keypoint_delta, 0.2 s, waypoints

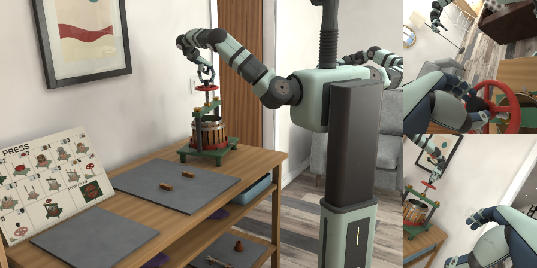R 605 291 1846, -64 74 -19, -75 -56 34, 60, tips 13 3 105, 20 76 105, 5 76 105, -8 34 55. L 10 269 1693, -1 100 -1, -95 -2 -30, 30, tips 18 -19 104, 19 -62 105, 3 -60 105, -9 -36 47. Base. Camera 643, -1 30 95, 100 5 0

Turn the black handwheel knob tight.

R500500499503502499496497502t500500500i500500500m500500500r500500499 L498499499501500477501500525t496506500i500496500m502493500r500501504 B500500500
